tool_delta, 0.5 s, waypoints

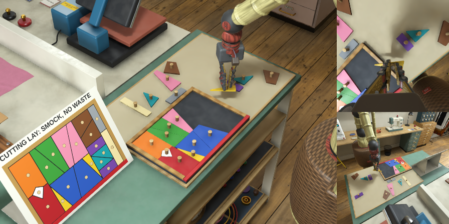R 214 1255 1460, 0 100 0, 99 0 17, 12. Base. Camera 1354, 0 69 72, 100 1 0

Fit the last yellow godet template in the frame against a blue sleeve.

R455471495500499424488 B500500500
